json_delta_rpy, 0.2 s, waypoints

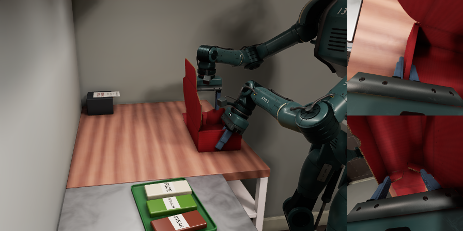R 477 -184 83, -1 -1 -100, 99 11 -1, 79. L 459 30 25, 51 6 -86, 10 -100 -1, 10. Base. Camera 655 1067 508, -4 -94 -34, -100 4 0

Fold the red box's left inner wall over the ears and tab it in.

{"right": {"position": {"x": -1.5, "y": -0.1, "z": -12.4}, "rotation": {"roll": 0.1, "pitch": 1.3, "yaw": 0.1}, "grip": 0.73}, "left": {"position": {"x": 1.2, "y": 1.7, "z": -22.5}, "rotation": {"roll": 1.0, "pitch": 0.5, "yaw": 0.7}, "grip": 0.08}, "base": {"forward": 0.0, "left": -0.2, "turn_left": 0.0}}
